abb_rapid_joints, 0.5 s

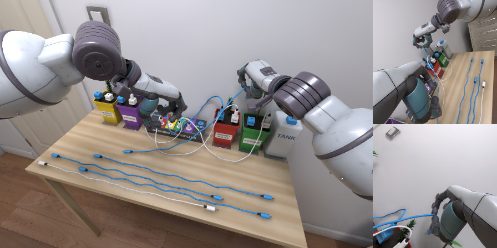R joints 113 43 -62 102 36 -50 37, 937 -103 278, 63 11 -77, 68 39 62, 0, tips 26 48 134, 34 66 136, 9 56 79. L joints 137 55 -81 116 89 -69 24, 697 126 245, 0 0 -100, -77 64 0, 13, tips 24 -35 133, 26 -82 135, 9 -54 93. Torso joints 285. Base. Camera 334 -27 578, 74 18 -65, 25 -97 2
T_ROB_R: MoveAbsJ [113.4,43.1,-62.1,102.2,35.6,-49.7,36.9], vmax, fine, tool0;
T_ROB_R: g_MoveTo 0.0;
T_ROB_R: Set_thumb [26.4,47.6,133.9];
T_ROB_R: Set_index [33.8,66.4,136.3];
T_ROB_R: Set_middle [8.8,56.1,78.7];
T_ROB_L: MoveAbsJ [136.9,54.7,-80.7,115.6,89.1,-69.4,24.1], vmax, fine, tool0;
T_ROB_L: g_MoveTo 13.0;
T_ROB_L: Set_thumb [24.3,-34.8,132.9];
T_ROB_L: Set_index [26.0,-82.0,135.2];
T_ROB_L: Set_middle [8.9,-54.3,92.5];
Set_torso [284.6];
Set_base [0.0,0.0,0.0];

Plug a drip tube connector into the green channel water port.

T_ROB_R: MoveAbsJ [113.6,44.1,-61.6,106.2,35.7,-55.4,40.0], vmax, fine, tool0;
T_ROB_R: Set_thumb [25.8,59.8,128.1];
T_ROB_R: Set_index [30.3,55.1,129.5];
T_ROB_R: Set_middle [8.8,56.2,78.7];
T_ROB_L: MoveAbsJ [136.9,54.8,-80.7,115.7,89.1,-69.4,24.2], vmax, fine, tool0;
T_ROB_L: g_MoveTo 12.7;
T_ROB_L: Set_thumb [24.3,-34.6,133.0];
T_ROB_L: Set_index [25.9,-81.6,135.8];
T_ROB_L: Set_middle [8.9,-54.3,92.7];
